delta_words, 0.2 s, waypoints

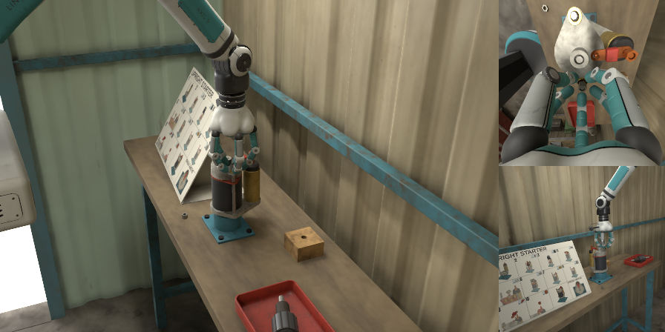R -38 552 1095, 0 100 0, 81 0 -59, 28, tips 0 -22 146, 21 -7 147, 13 18 146, -13 18 147, -21 -7 147. Camera 757, 0 45 89, 100 0 0

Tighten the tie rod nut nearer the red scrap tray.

R up 1 ccw 27 close 1t500501500i500500500m500500500r500500500l500501500
